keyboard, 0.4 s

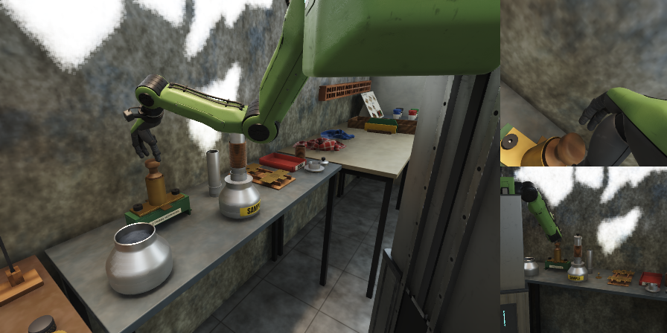R -313 234 763, 12 98 15, -78 0 63, 62, tips 15 8 125, 24 85 126, 6 85 126, -10 40 66. Base. Camera 480, -1 34 94, 100 2 0

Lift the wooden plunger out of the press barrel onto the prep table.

> f17 q1
